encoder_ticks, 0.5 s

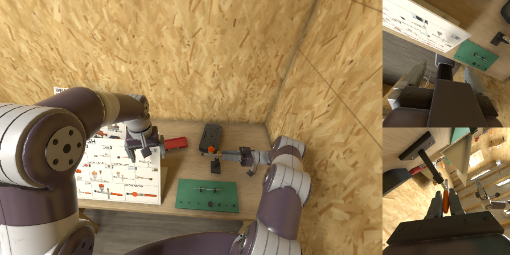R joints 38 78 16 61 -112 -100 44, 479 -256 113, 25 97 0, -91 24 35, 20. L joints -19 15 5 107 0 53 19, 407 71 291, 0 0 -100, 0 -100 0, 94. Torso joints 796. Base. Camera 22 -16 813, 68 -12 -72, -17 -99 0
2481,2939,2225,2741,779,915,2544,20,1837,2218,2103,3267,2048,2652,2259,94,796,0,0,2048

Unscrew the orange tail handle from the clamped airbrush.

2479,2978,2163,2767,780,914,3250,20,1837,2218,2103,3267,2048,2652,2259,94,796,0,0,2048
